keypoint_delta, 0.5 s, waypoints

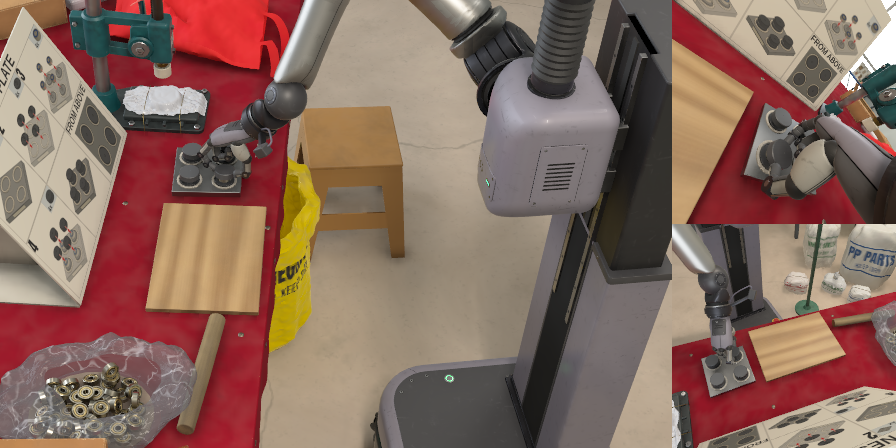R -136 1296 1454, -5 99 -10, -94 -1 35, 18, tips 14 18 91, 14 60 92, 5 38 52, -8 36 47. Base. Camera 1322, 3 70 72, 100 -4 0

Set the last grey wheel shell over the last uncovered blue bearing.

R494504486497500531525501521t501505499i501492498m500500500r500500500
